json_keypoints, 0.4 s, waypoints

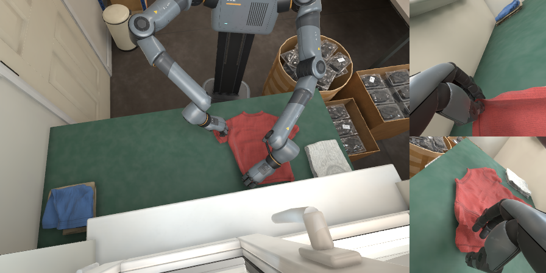R 532 -81 46, -1 -1 -100, -8 100 -1, 37, tips 16 20 123, 26 74 125, 6 72 126, -15 71 121. L 763 72 51, 20 -20 -96, -67 69 -28, 0, tips 18 -45 121, 25 -58 124, 6 -56 124, -13 -52 121. Base. Camera 952 -111 974, -38 -2 -93, -8 100 1
{"right": {"points": [533.6, -79.6, 166.0, 534.6, -108.9, 46.3, 530.3, -52.5, 45.8], "thumb": [15.7, 20.0, 122.6], "index": [26.0, 74.5, 125.4], "middle": [5.6, 71.6, 125.5], "ring": [-14.7, 71.1, 120.7]}, "left": {"points": [738.8, 96.2, 166.0, 755.9, 79.4, 48.0, 769.2, 65.6, 53.6], "thumb": [17.6, -44.5, 120.8], "index": [24.5, -58.5, 124.4], "middle": [5.6, -55.9, 123.7], "ring": [-13.0, -51.9, 120.8]}, "base": [0.0, 0.0, 0.000]}

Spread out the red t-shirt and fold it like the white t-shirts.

{"right": {"points": [533.7, -75.2, 154.7, 535.0, -105.1, 35.0, 530.6, -47.5, 34.5], "thumb": [16.7, 19.4, 123.6], "index": [26.0, 73.6, 125.4], "middle": [5.6, 73.6, 125.2], "ring": [-15.1, 73.2, 120.7]}, "left": {"thumb": [22.0, -70.5, 106.5], "index": [22.6, -37.8, 115.1], "middle": [5.6, -47.0, 119.5], "ring": [-13.1, -51.8, 120.8]}}
